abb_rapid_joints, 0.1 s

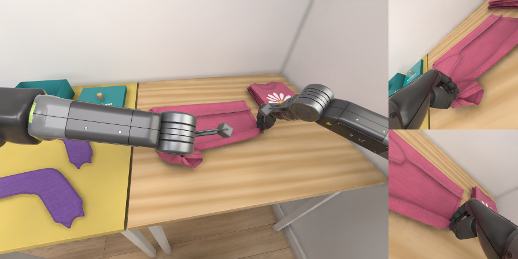R joints 75 70 -67 108 -121 63 -138, 538 -351 32, -1 0 -100, 100 0 -1, 0, tips 13 46 121, 17 58 125, 4 55 125, -12 50 122, -28 52 109. L joints 109 11 -102 110 59 -84 103, 468 -44 54, -1 0 -100, -100 1 1, 0, tips 14 -49 121, 23 -54 125, 4 -54 124, -12 -50 122, -28 -52 109. Torso joints 178. Base. Camera 164 -18 478, 67 -14 -73, -18 -98 3
T_ROB_R: MoveAbsJ [75.1,70.4,-67.2,108.3,-121.3,63.0,-138.3], vmax, fine, tool0;
T_ROB_R: g_MoveTo 0.0;
T_ROB_R: Set_thumb [13.2,45.9,121.4];
T_ROB_R: Set_index [17.2,57.8,125.4];
T_ROB_R: Set_middle [3.9,54.8,124.9];
T_ROB_R: Set_ring [-12.3,50.2,121.8];
T_ROB_R: Set_little [-28.0,52.0,109.2];
T_ROB_L: MoveAbsJ [109.1,11.3,-102.2,109.9,58.8,-83.8,102.8], vmax, fine, tool0;
T_ROB_L: g_MoveTo 0.0;
T_ROB_L: Set_thumb [14.2,-48.9,120.8];
T_ROB_L: Set_index [23.4,-54.0,124.8];
T_ROB_L: Set_middle [3.7,-54.3,124.5];
T_ROB_L: Set_ring [-12.3,-50.2,122.0];
T_ROB_L: Set_little [-28.0,-51.9,109.0];
Set_torso [177.6];
Set_base [0.0,0.0,0.0];

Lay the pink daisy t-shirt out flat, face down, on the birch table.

T_ROB_R: MoveAbsJ [75.6,70.0,-67.0,107.7,-120.6,63.6,-139.0], vmax, fine, tool0;
T_ROB_R: Set_thumb [19.0,70.4,108.1];
T_ROB_R: Set_index [19.4,37.2,116.4];
T_ROB_R: Set_middle [4.8,45.7,120.5];
T_ROB_R: Set_little [-27.9,52.0,109.2];
T_ROB_L: MoveAbsJ [109.6,12.0,-101.1,108.4,60.4,-83.2,100.5], vmax, fine, tool0;
T_ROB_L: Set_thumb [19.3,-71.9,107.6];
T_ROB_L: Set_index [19.9,-38.0,117.4];
T_ROB_L: Set_middle [4.4,-45.9,120.4];
T_ROB_L: Set_ring [-12.3,-50.9,122.0];
T_ROB_L: Set_little [-27.9,-51.9,109.0];
Set_base [0.0,-0.1,0.0];
